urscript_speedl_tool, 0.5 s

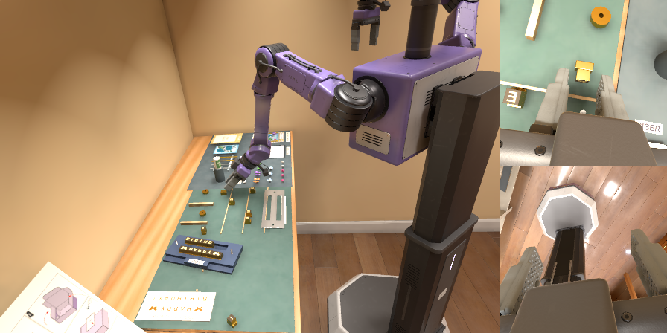R 414 230 1243, 0 100 0, 83 0 55, 94. L -162 670 1027, -68 73 5, 7 -1 100, 31. Base. Camera 729, -6 50 86, 99 11 0

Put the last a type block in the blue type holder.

speedl(in_tool([0.000, 0.000, 0.000, 0.00, 0.00, 0.00]), a=5) # right
rq_move(0) # right
speedl(in_tool([-0.003, 0.002, 0.023, 0.01, 0.00, 0.00]), a=5) # left
rq_move(171) # left
set_base([0.000, 0.000, 0.000])
